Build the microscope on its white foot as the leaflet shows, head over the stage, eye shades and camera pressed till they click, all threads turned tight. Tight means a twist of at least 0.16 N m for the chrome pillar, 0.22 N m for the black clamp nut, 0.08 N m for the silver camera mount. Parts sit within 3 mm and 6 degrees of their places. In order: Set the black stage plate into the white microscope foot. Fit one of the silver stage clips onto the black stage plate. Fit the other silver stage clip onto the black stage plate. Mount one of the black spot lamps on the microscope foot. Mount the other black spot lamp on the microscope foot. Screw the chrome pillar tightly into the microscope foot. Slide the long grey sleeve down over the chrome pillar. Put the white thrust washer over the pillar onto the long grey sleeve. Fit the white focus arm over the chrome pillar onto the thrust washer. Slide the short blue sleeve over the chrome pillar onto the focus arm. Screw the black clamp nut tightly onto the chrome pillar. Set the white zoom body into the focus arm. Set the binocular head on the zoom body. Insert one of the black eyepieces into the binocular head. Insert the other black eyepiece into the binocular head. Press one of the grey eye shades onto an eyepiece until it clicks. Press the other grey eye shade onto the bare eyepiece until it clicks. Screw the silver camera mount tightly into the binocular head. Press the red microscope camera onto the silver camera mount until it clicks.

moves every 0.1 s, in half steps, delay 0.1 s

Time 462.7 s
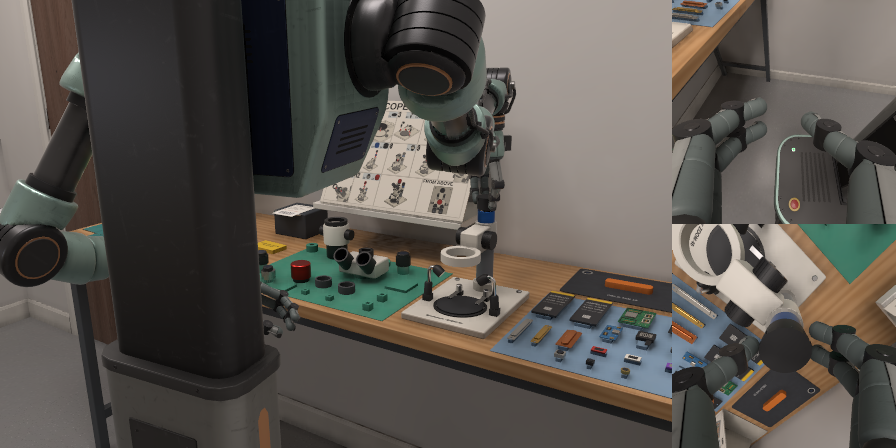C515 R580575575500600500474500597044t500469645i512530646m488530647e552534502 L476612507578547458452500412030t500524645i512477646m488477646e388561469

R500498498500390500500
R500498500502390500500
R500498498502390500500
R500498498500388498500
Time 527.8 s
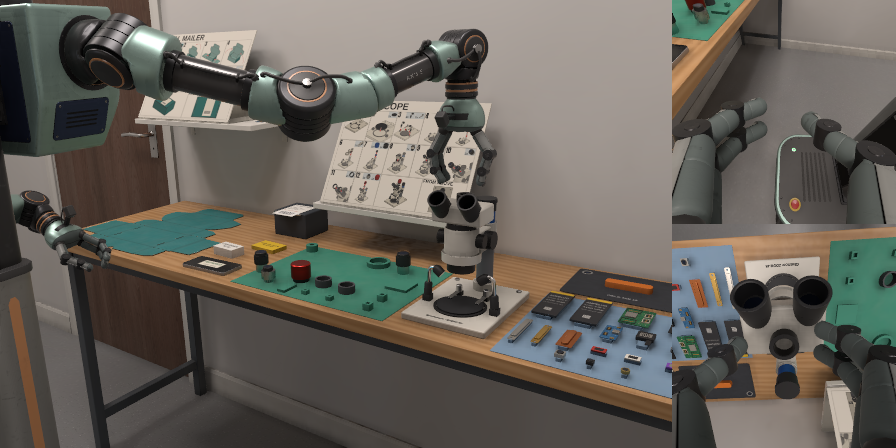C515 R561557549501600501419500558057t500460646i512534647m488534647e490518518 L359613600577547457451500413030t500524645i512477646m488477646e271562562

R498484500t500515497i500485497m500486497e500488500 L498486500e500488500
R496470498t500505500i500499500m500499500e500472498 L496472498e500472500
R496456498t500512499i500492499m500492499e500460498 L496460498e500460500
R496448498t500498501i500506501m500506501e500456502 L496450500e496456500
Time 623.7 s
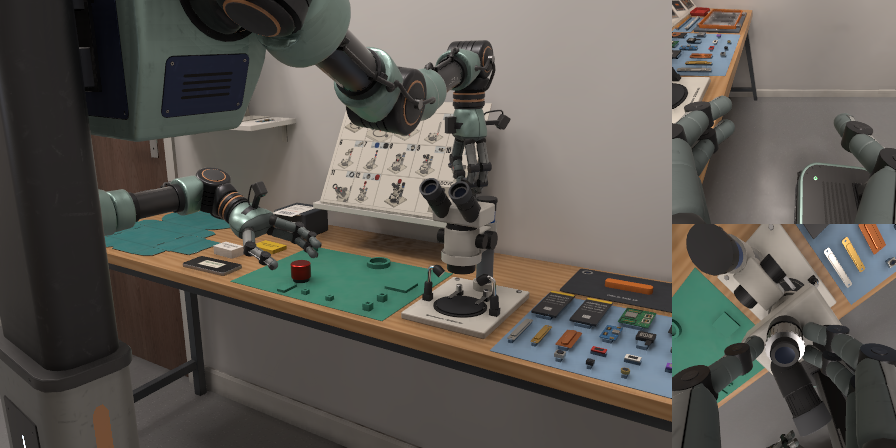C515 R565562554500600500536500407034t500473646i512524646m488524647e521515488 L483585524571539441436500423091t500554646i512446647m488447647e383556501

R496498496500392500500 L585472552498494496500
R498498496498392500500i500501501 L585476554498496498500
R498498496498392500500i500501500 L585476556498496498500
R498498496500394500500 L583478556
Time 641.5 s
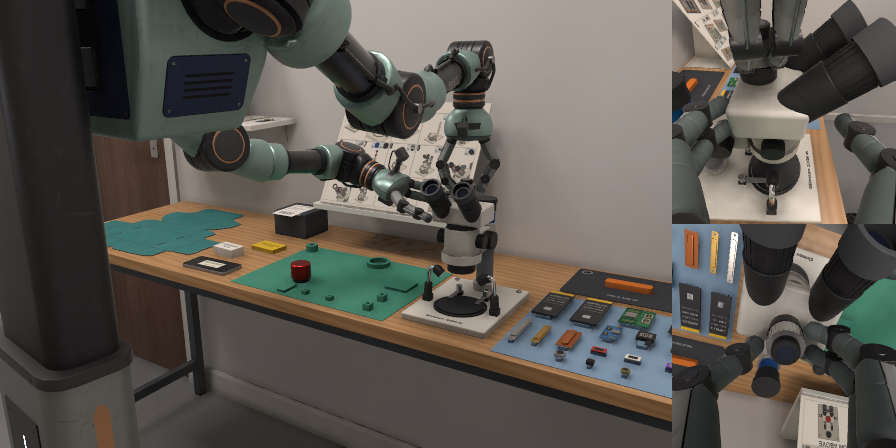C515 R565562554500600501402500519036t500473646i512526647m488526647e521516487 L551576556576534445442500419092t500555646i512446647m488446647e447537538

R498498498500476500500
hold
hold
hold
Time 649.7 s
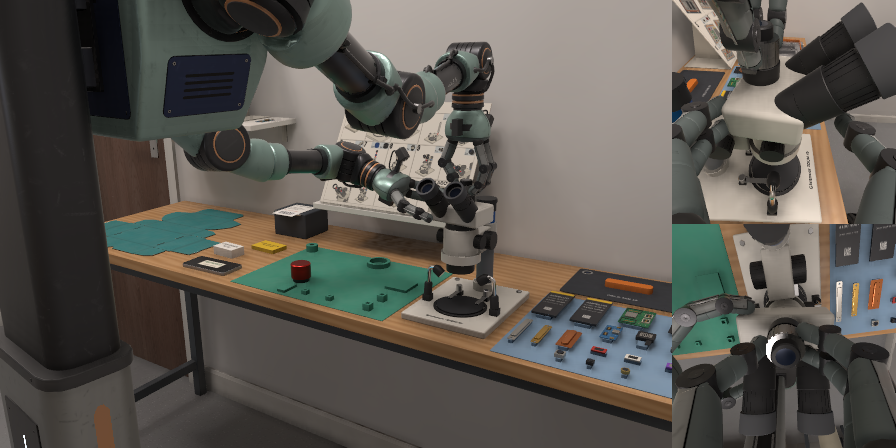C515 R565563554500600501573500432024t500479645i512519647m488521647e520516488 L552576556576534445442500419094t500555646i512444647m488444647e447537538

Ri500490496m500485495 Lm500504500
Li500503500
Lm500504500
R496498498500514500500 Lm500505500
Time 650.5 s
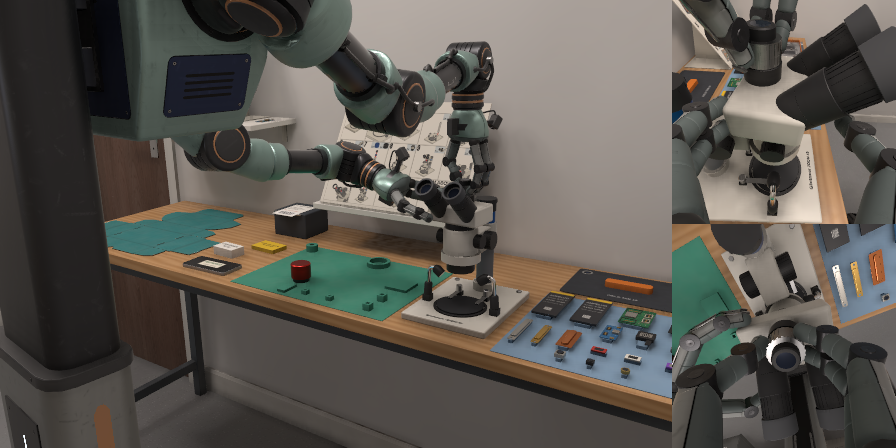C515 R565563554501600500553500415023t500479645i512516646m488522647e520515488 L552576556576534445442500419092t500555646i512446646m488445646e447537538

Lm500505500
hold
R496498498500490500500
R496498498500470500500 Lm500505500
R496498498500466500500
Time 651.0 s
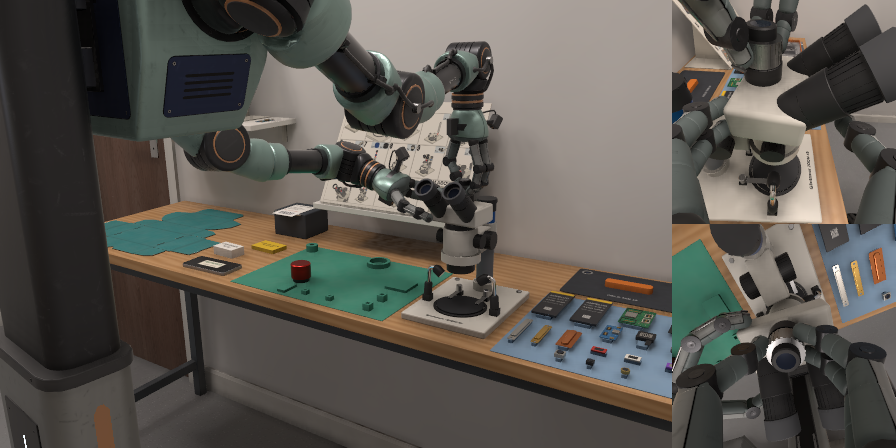C515 R565563554501600501555500417023t500479645i512516646m488522647e520516488 L552575556576534445442500419092t500555646i512446646m488446646e447537538

R496498496500480500500
Li500499500m500503501
hold
Lm500502501
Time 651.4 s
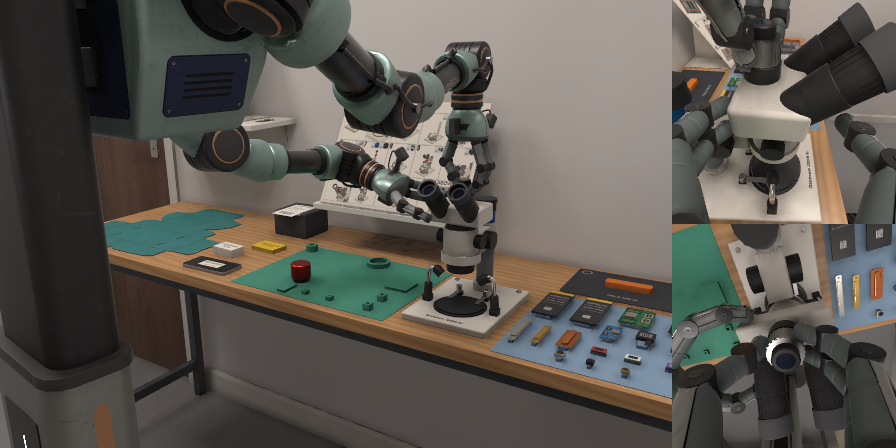C515 R565563554501600500567500426023t500479645i512516646m488522647e520516488 L551576556576534445442500419090t500555646i512447647m488448647e447537538

Rt500508498i500497499m500491498
Rt500501500i500499500m500499500 Lm500501501
Rt500498500i500502500m500501500
Rt500497500i500503500m500503500
Rt500497500i500504500m500504500 Lm500501500
Rt500493500i500510500m500506500 Lm500501500
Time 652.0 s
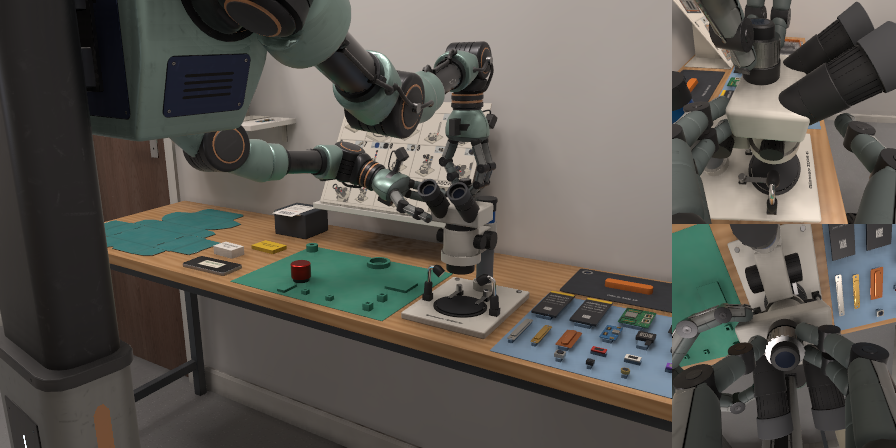C515 R565563554501600500567500426028t500476646i512519646m488524648e520516488 L551576556576534445442500419091t500555646i512447646m488447647e447537538

Ri500510500m500504499
Rt500497500
Ri500503500 Lm500500499
hold
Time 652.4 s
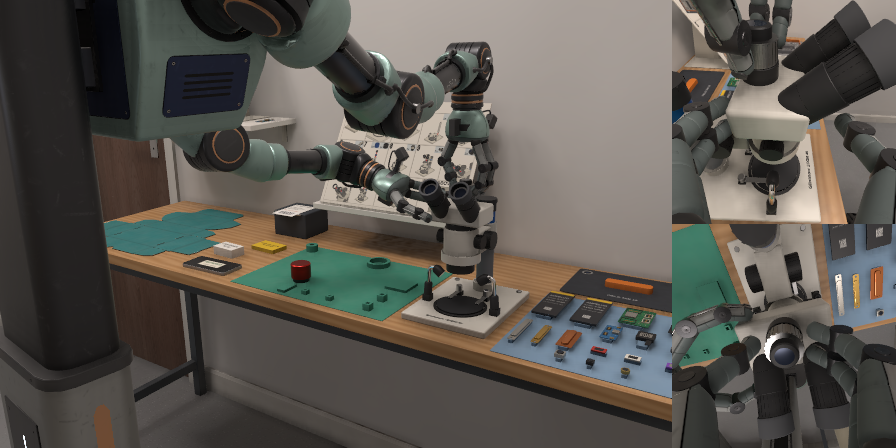C515 R565563554501600500567500426041t500471646i512528646m488528647e520516488 L551576556576534445442500419091t500555646i512446646m488447647e447537538

hold
hold
R498488498t500492500i500508500m500508500 L487492511m500499500
R498480498t500490500i500509500m500509500 L472486523
R496476498 L447482527
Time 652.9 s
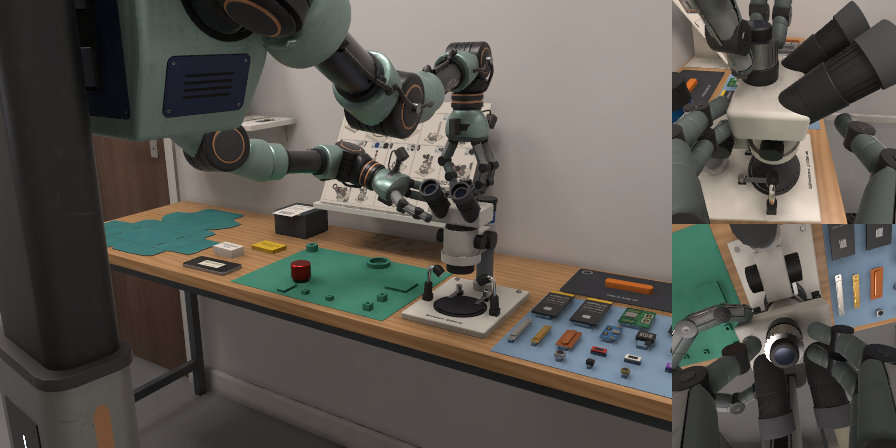C515 R565562554501600500567500426042t500470646i512529646m488529647e520516488 L551575556576534445442500419091t500555646i512446646m488447646e446537538

R496478498 L428484517500502500500
R496474498i500502500m500502500 L412494494502502502500
R496470496 L409506469502504502500
R498466496 L408516451502504502500
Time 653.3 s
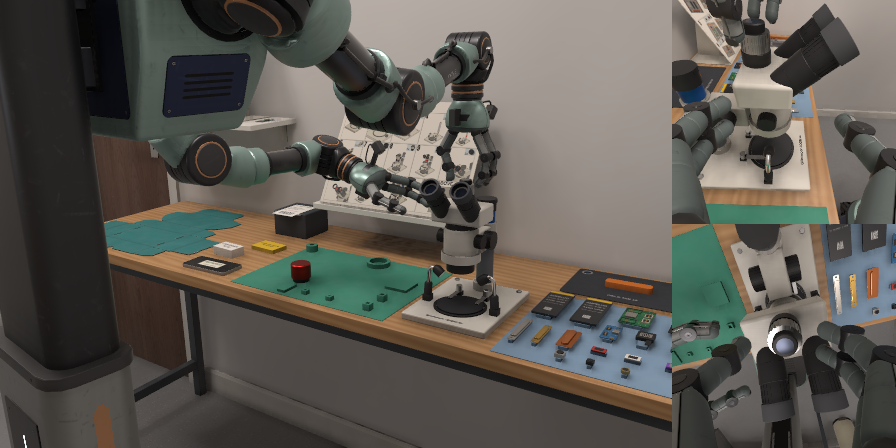C515 R565558554501600501567500426058t500462646i512537646m488537647e520514488 L537573560576535445441500419091t500555646i512446646m488446646e436544536

R500466496 L411520445502504502500
R498474498 L415522444502506502500
R498480498 L413524444502506502500
R498484498 L415522446502504502500
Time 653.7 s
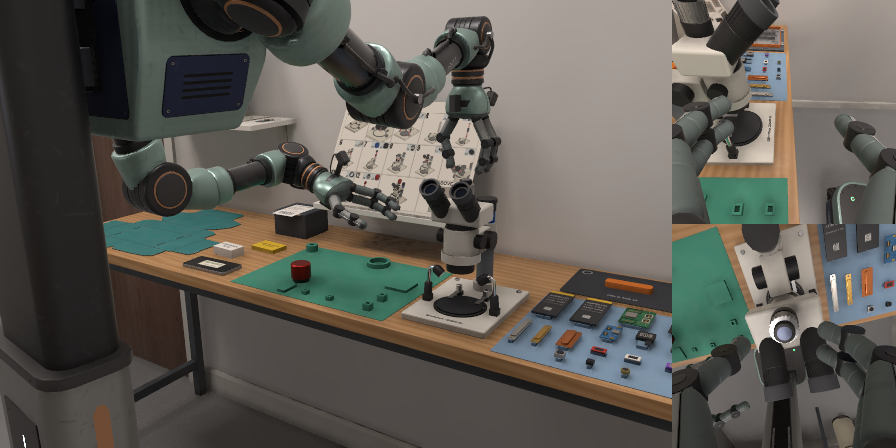C515 R565551554501600501567500426059t500461646i512537646m488537647e521512489 L518577549573538444439500421091t500555646i512446646m488446646e420554525

R498484496 L413522444502504502500
R498488496 L415522446502506502500
L413524444502506504500
L415522444502506504500
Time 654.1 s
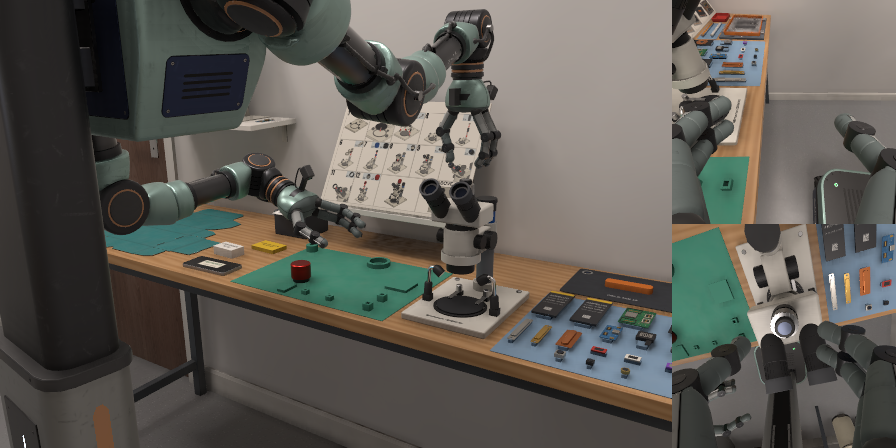C515 R564549554501600501567500426059t500461646i512537646m488537647e521512489 L500582538571540442437501423091t500555646i512446646m488446646e403558514

L415522444502504502500
L413522444502504502500
L415522444502504502500
L415524444502506502500
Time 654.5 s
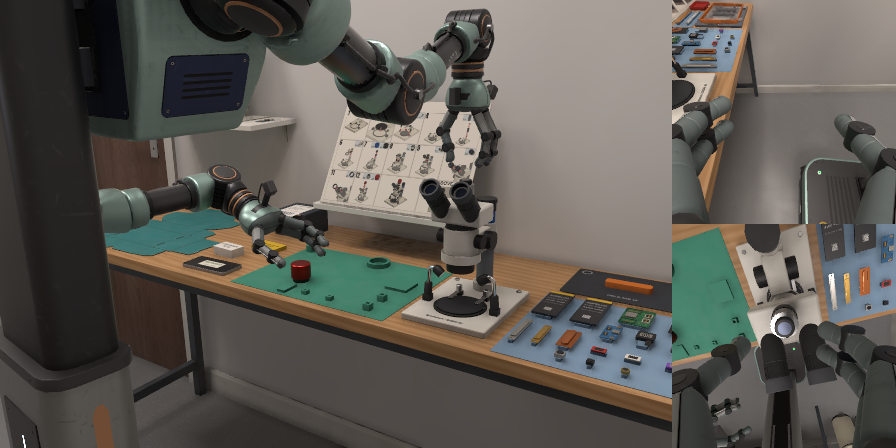C515 R564549554501600500567500426059t500461646i512537646m488537647e521511490 L482587527568543441434500424091t500555646i512446646m488446646e385556505

L415524444504506502500
L417522448504504502500
L421520448502504502500
L436516458502504502500
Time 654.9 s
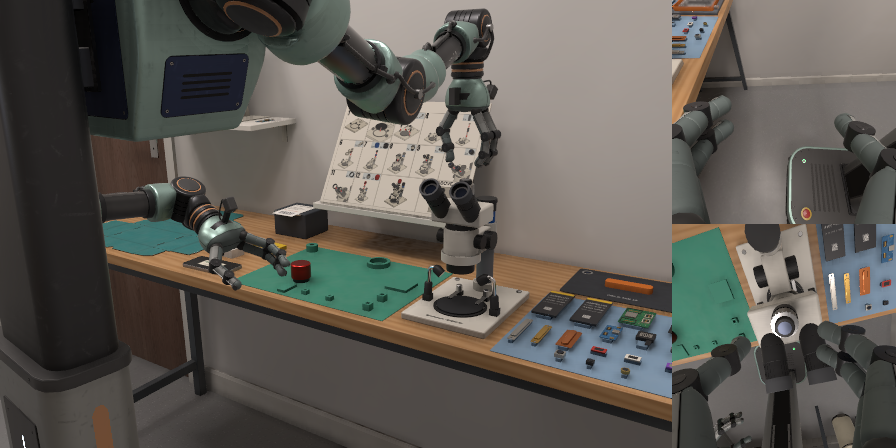C515 R564549554501600500567500426059t500461646i512537646m488537647e521511490 L464592515566545440432501427091t500555646i512446646m488446646e367550498

L455510470
L475506484
hold
hold
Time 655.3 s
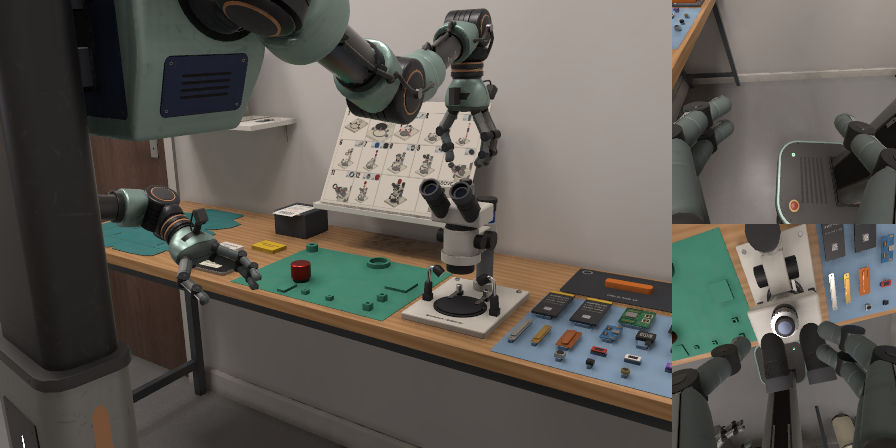C515 R564549554501600500567500426059t500461646i512537646m488537647e522511490 L453595509564547439431501428091t500555646i512446646m488446646e358544495

hold
hold
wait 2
L500500498
hold
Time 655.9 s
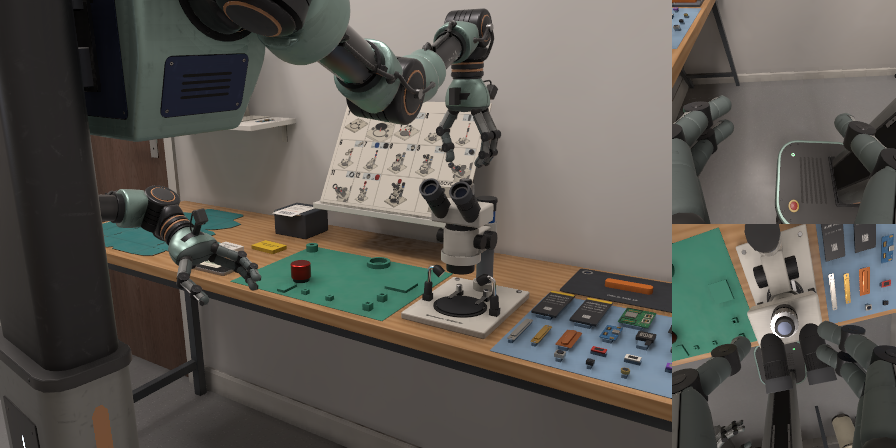C515 R564549554501600500567500426059t500461646i512537646m488537647e521511490 L453595509564547439431501428091t500555646i512446646m488446646e358544495

hold
hold
B500503501
B500510504
B500521509
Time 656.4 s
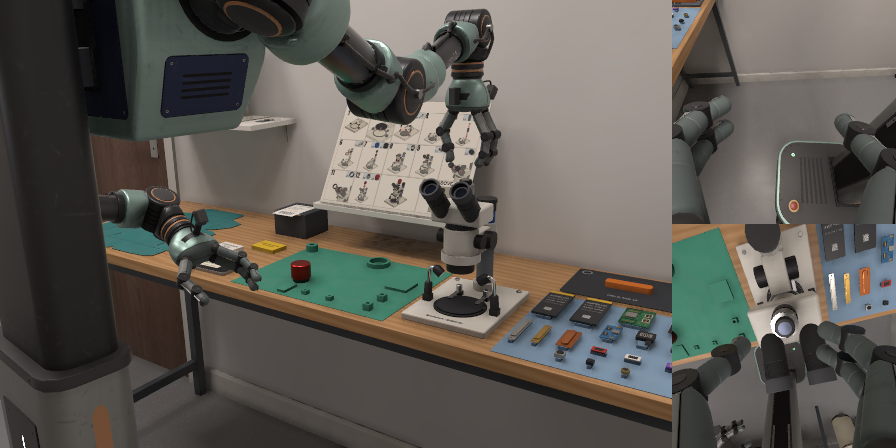C515 R564549554501600501567500426059t500461646i512537646m488537647e521511490 L453596509564547439431501428091t500555646i512446646m488446646e358544495

B500532515
B500543519
B500553523
B499560527
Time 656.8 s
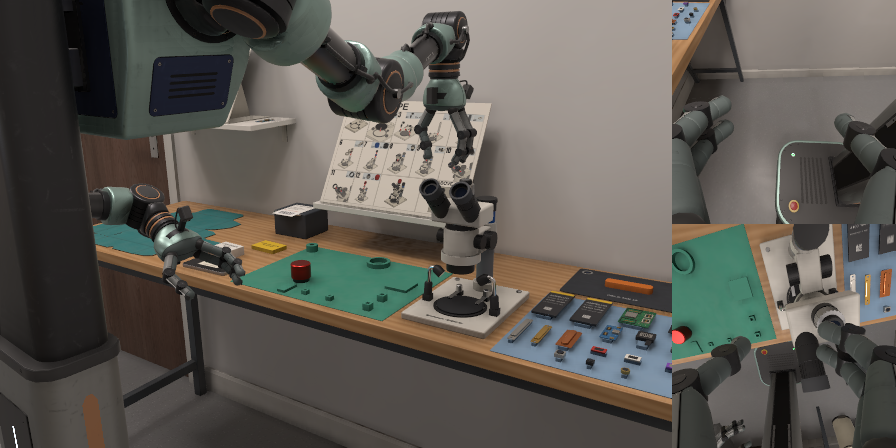C515 R552549567500600501570500429059t500461646i512537646m488537647e511511502 L443595517566547442434501425091t500555646i512446646m488446646e348544501

B499564529
B499567531
B499567531
B498568531
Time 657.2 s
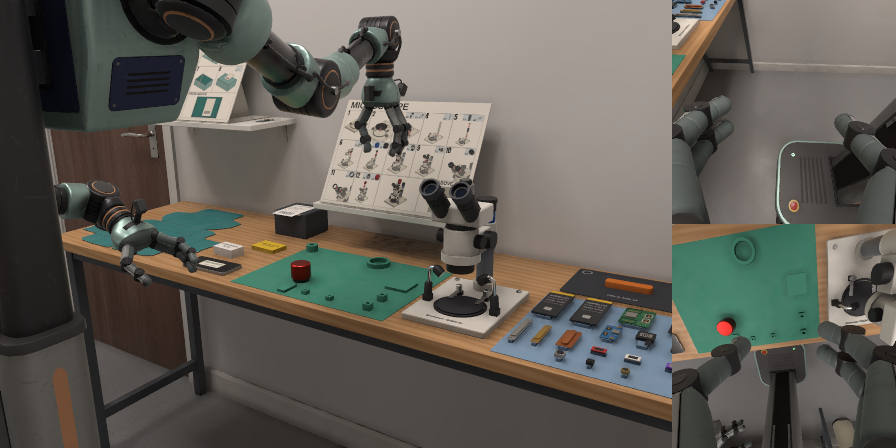C515 R522549595501600501576500435059t500461646i512537646m488537647e487511526 L417596537571546447440501420091t500555646i512446646m488446646e324544511

B498564529
B499561527
B500555525
B500547521
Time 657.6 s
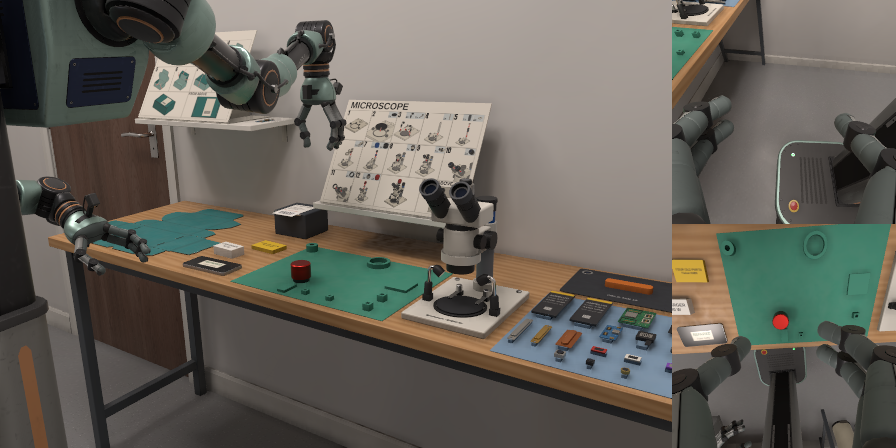C515 R488549621501600500581500442059t500461646i512537646m488537647e460511549 L389596553576546454447501415091t500555646i512446646m488446646e299544520

B499536517
B500526512
B500514507
hold
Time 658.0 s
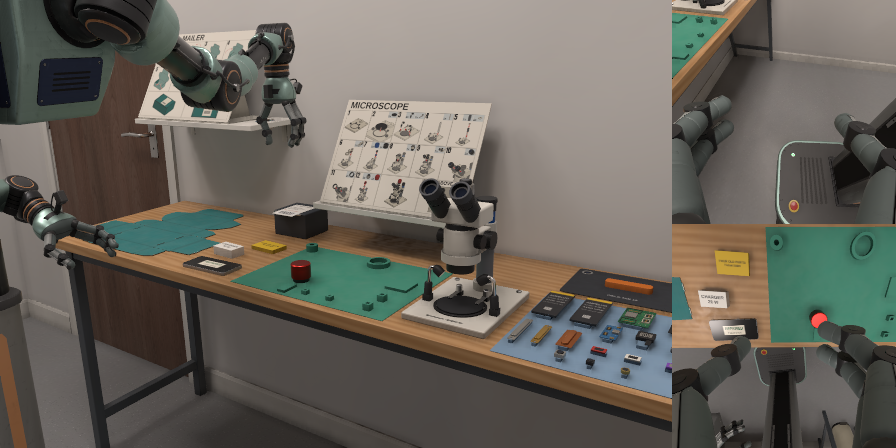C515 R467549635501600500584499446059t500461646i512537646m488537647e443511561 L372596563578546458452501412091t500555646i512446646m488446646e284544524

L507498495500500502500
hold
hold
hold
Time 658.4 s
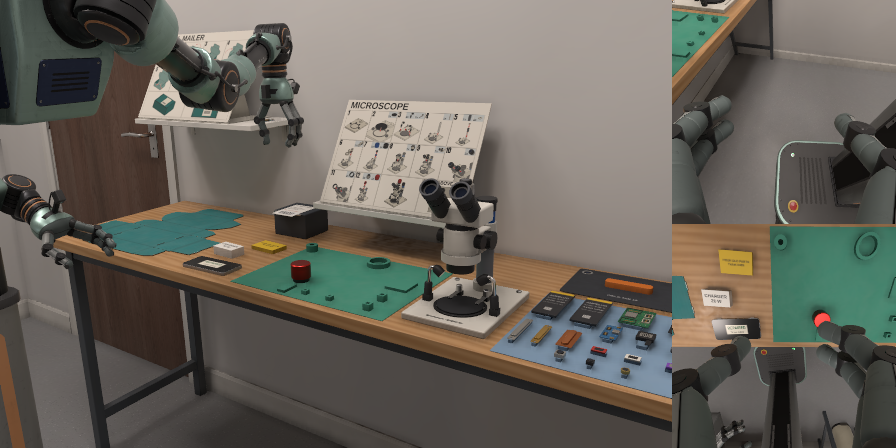C515 R467549635500600501584500446059t500461646i512537646m488537647e442511562 L372595562578547458452500412091t500555646i512446646m488446646e283544524

R499508494500492500500
R504524484500482500500
R511540473500470500500 L502498496
R513552465500458500500
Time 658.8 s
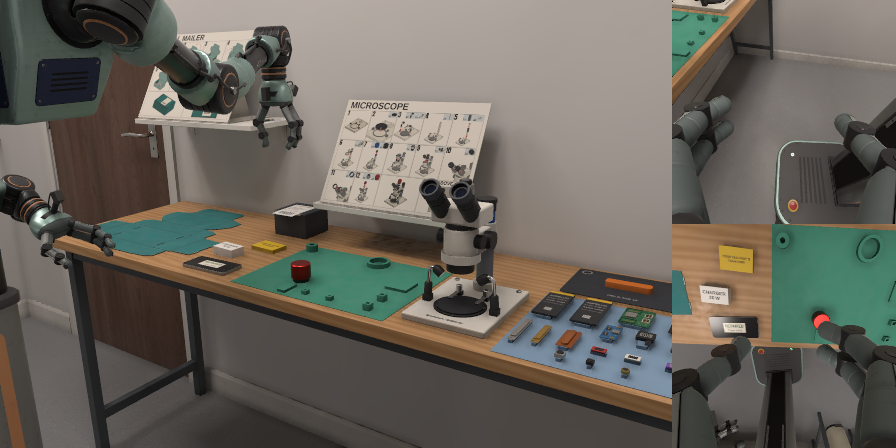C515 R466551635500600501588500452059t500461646i512537646m488537647e441513561 L371596563578547458452500412091t500555646i512446646m488446646e283544524

R516566461500450500500
R516574457500444500500
R514574457500442500500
R514574457500442500500
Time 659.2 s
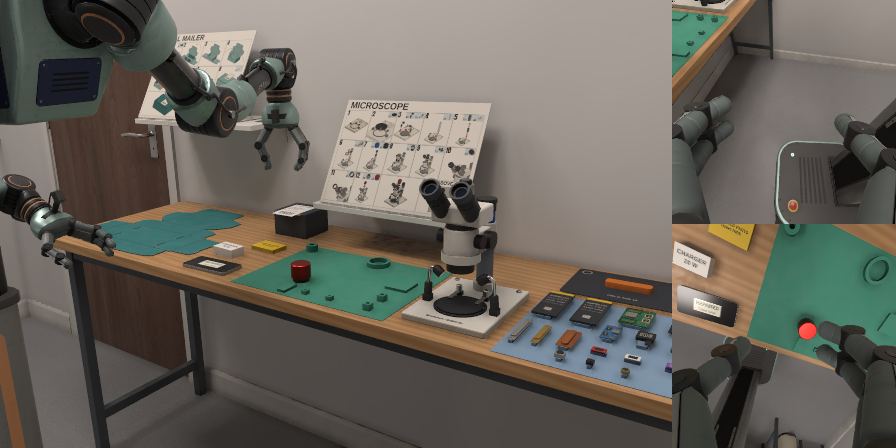C515 R469565627500600501599500484059t500461646i512537646m488537647e441524555 L371595563578547458452500412091t500555646i512446646m488446646e283544524

R514574455500442500500
R516578455500440498500
R516578455500440498500
R516576455500440500500
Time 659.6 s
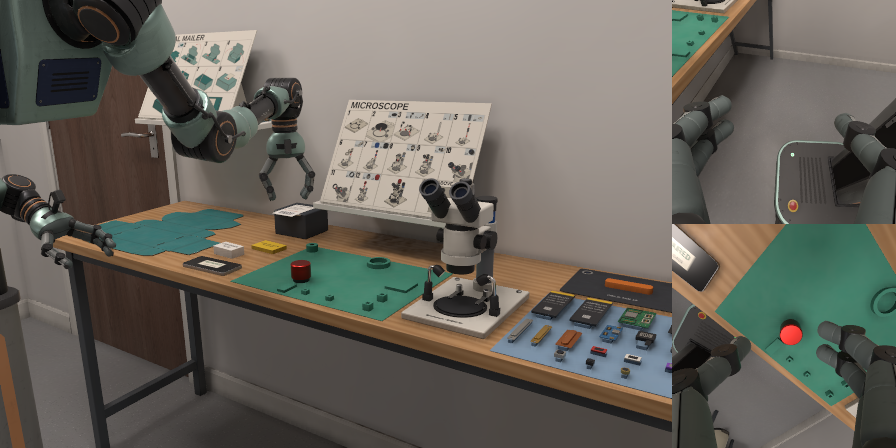C515 R472581619500600501596500527059t500461646i512537646m488537647e440534546 L371595563578547458452500412091t500555646i512446646m488446646e283544524

R514578455498440500500
R514576457498442500500
R512570463500448500500
R511560469500458500500
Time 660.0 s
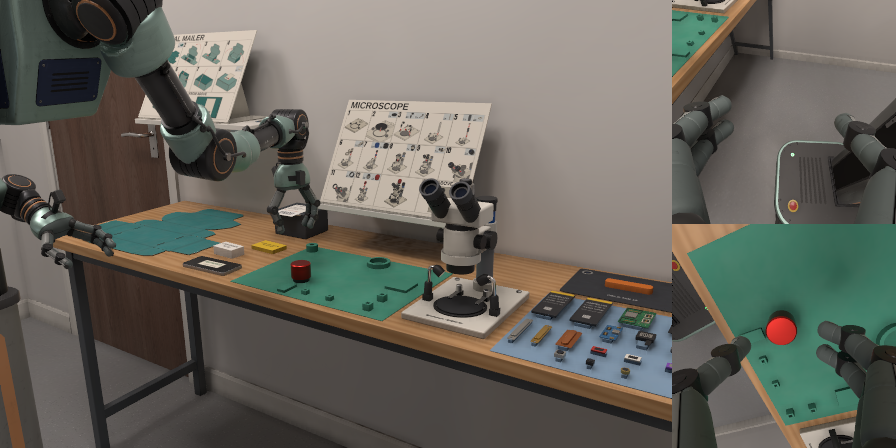C515 R476598610500600500576500565059t500461646i512537646m488537647e441541538 L371595563578547458452500412091t500555646i512446646m488446646e283544524

R508548479500472500500
R503536486500484500500
R501520492
R500504498502498498500
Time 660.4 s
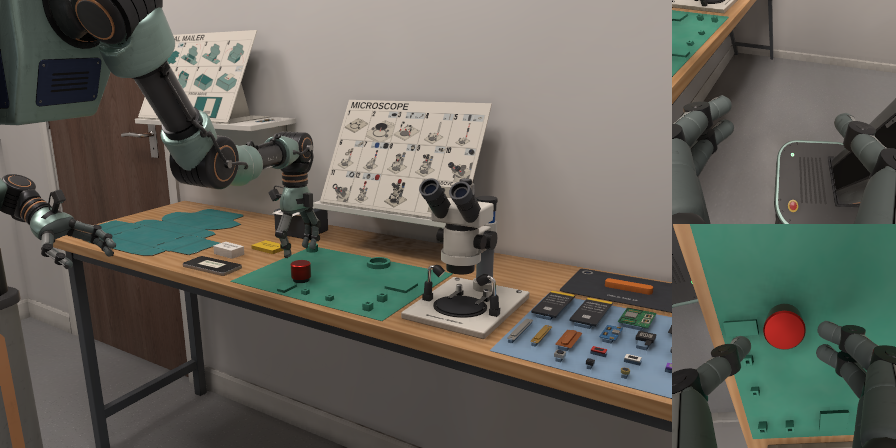C515 R477609605500600500559500581059t500461646i512537646m488537647e442543534 L371595563578547458452500412091t500555646i512446646m488446646e283544524

hold
R498498498500500500500
hold
hold
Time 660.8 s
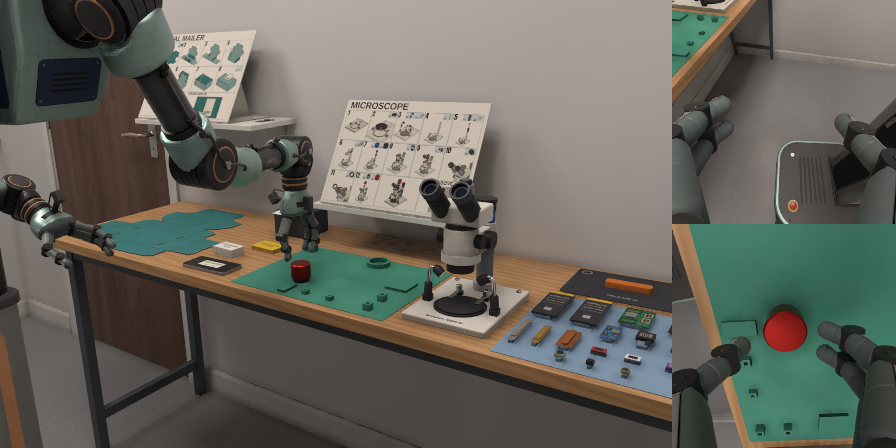C515 R477610605500600500558500581059t500461646i512537646m488537647e442544534 L371595563578547458452500412091t500555646i512446646m488446646e283544524

hold
hold
R500498498
R502498498
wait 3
R500520498
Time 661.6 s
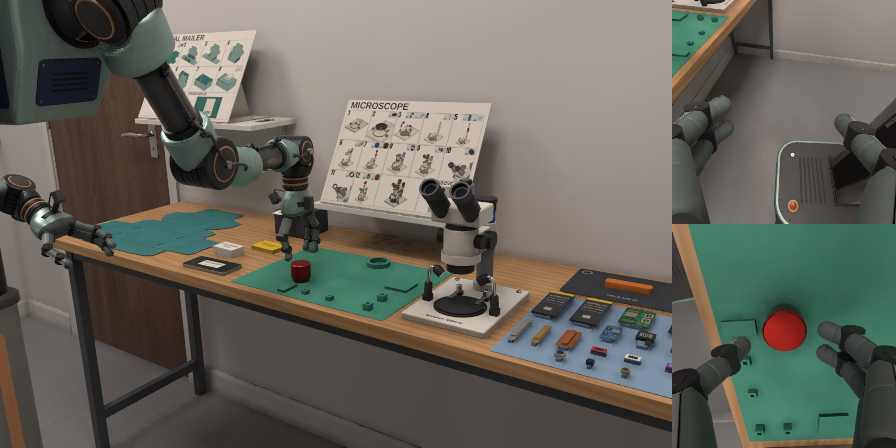C515 R478610605500600500558500581059t500461646i512537646m488537647e442544534 L371595563578547458452500412091t500555646i512446646m488446646e283544524

R500540498
R500548498
R500540498
R500526498
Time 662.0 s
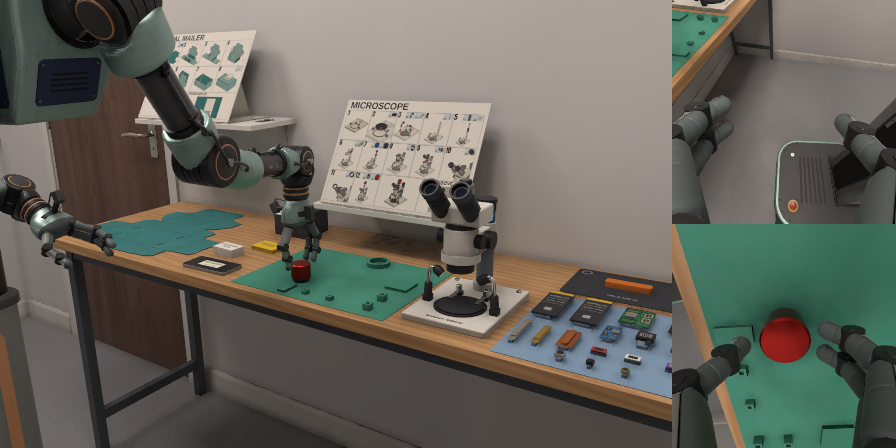C515 R478617605500600500558500581059t500461646i512537646m488537647e443543535 L371595563578547458452500412091t500555646i512446646m488446646e283544524

hold
hold
hold
Rt500504500i500496500m500496500
Rt500505500i500495500m500495500
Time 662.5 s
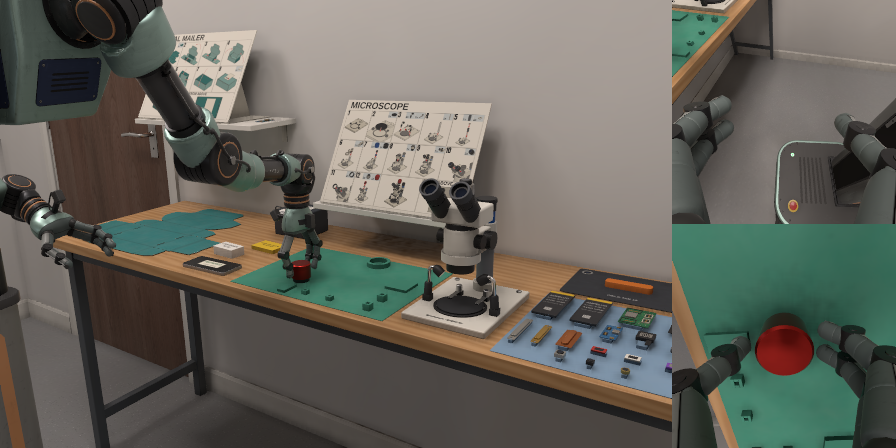C515 R478620605500600500558500581059t500461646i512537646m488537647e444542535 L371595563578547458452500412091t500555646i512446646m488446646e283544524

Rt500505500m500495500
Rt500505500i500495500m500495500
Rt500505500i500495500m500495500
Rt500506500i500495500m500495500
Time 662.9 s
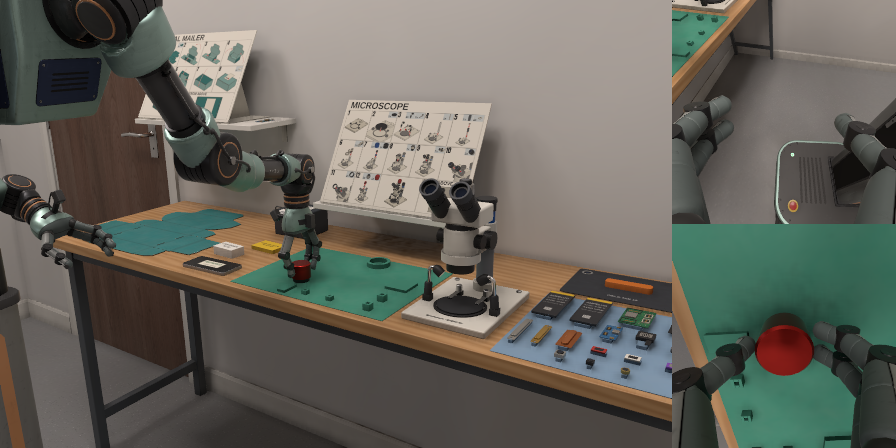C515 R478620605500600500558500581049t500466646i512533646m488532647e444542535 L371595563578547458452500412091t500555646i512446646m488446646e283544524

Rt500506500i500495500m500495500
Rt500500499i500495500m500499500
Rt500508498i500495499m500494499
Rt500523492i500484495m500483495
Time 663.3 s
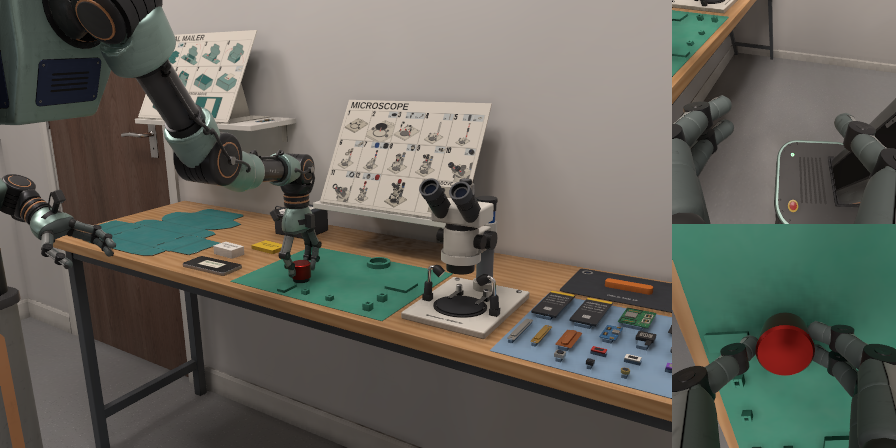C515 R478620605500600500558500581043t500469646i512528647m488529647e444542535 L371595563578547458452500412091t500555646i512446646m488446646e283544524

Rt500536484i500475491m500473490
Rt500538482i500472490m500471489
Ri500471489m500470489
hold
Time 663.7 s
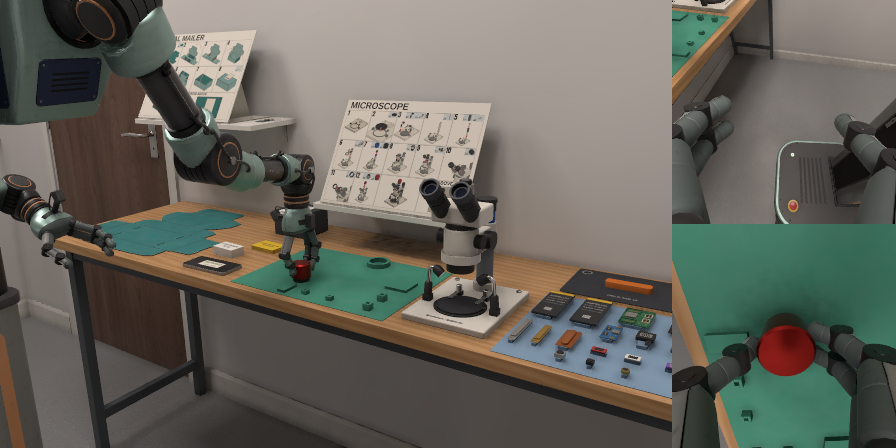C515 R478620605500600500558500581038t500473645i512528646m488528646e444542535 L371595563578547458452500412091t500555646i512446646m488446646e283544524

hold
R505480494
R515462489
R536446477
R556438465
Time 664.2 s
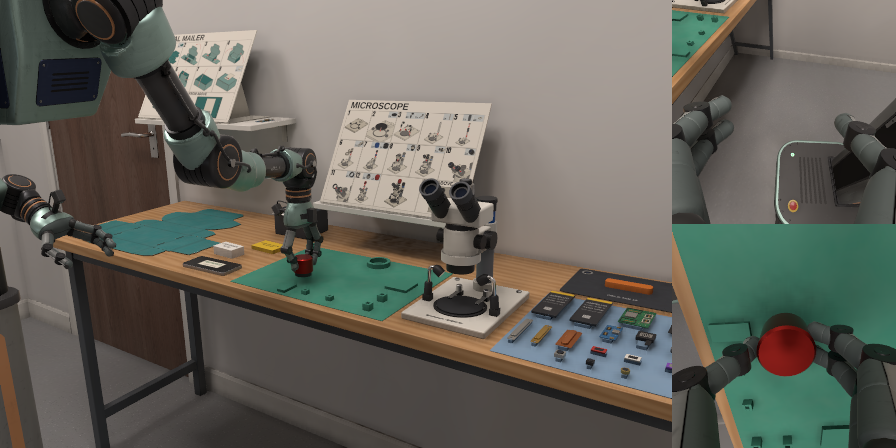C515 R480615604500600500558500581038t500473645i512528646m488528646e444543534 L371595563578547458452500412091t500555646i512446646m488446646e283544524

R568432458
R571434454
R575432455
R573432455500500500500
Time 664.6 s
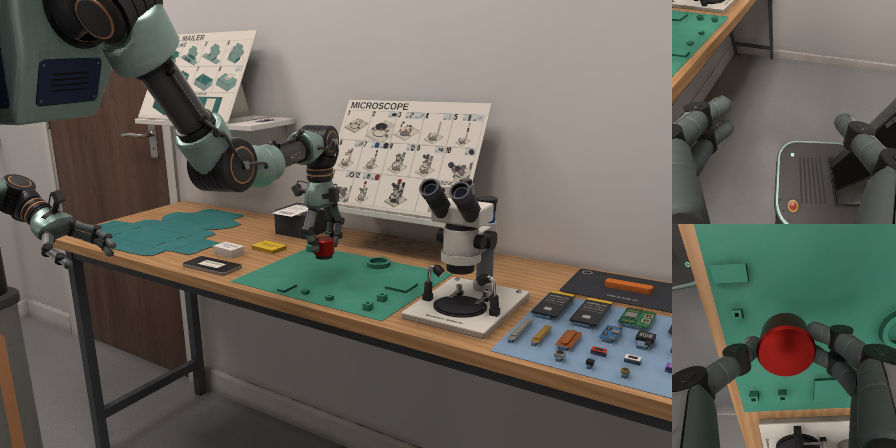C515 R494602595500600500558500581038t500473645i512528646m488528646e452544527 L371595563578547458452500412091t500555646i512446646m488446646e283544524

R570432456
R573432455
R572434457502500500500
R570436456
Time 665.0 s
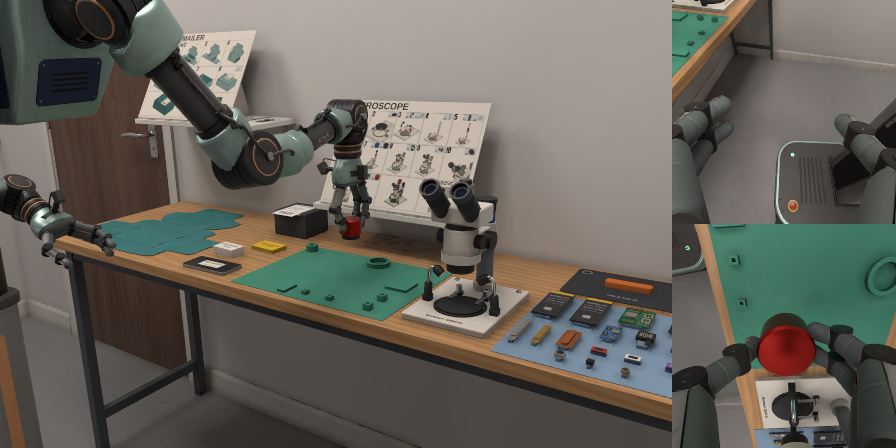C515 R510588586500600501558499581038t500473645i512528646m488528646e464542521 L371595563578547458452500412091t500555646i512446646m488446646e283544524

R573432455500500498500
R570434456
R571432454
R571432454
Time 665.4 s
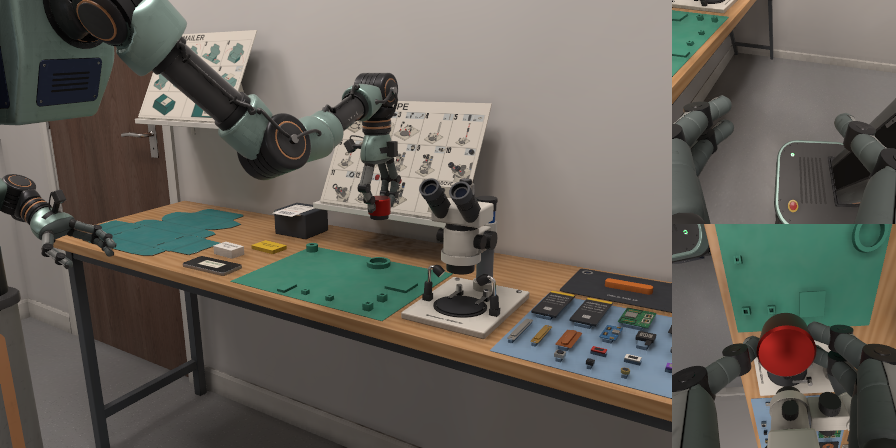C515 R525574577501600501558498581038t500473645i512528646m488528646e476536516 L371595562578547458452500412091t500555646i512446646m488446646e283544524

R570434456
R570434456
R573432455
R571432454502500498500
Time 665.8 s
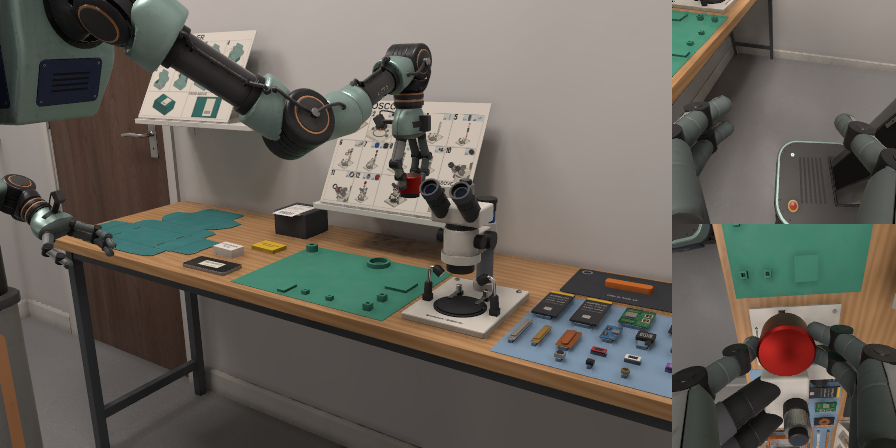C515 R541561568501600501558499581038t500473645i512528646m488528646e486526512 L371595562578547458452500412091t500555646i512446646m488446646e283544524

R568432456
R570432456
R570440456
R566456458
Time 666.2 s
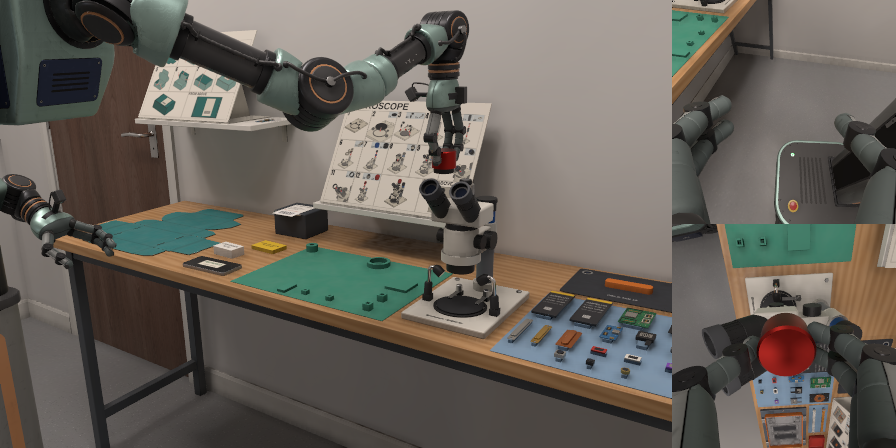C515 R556547559501600503558497581038t500473645i512528646m488528646e495514511 L371595562578547458452500412091t500555646i512446646m488446646e283544524

R547488470
R522518484
R505520494
hold
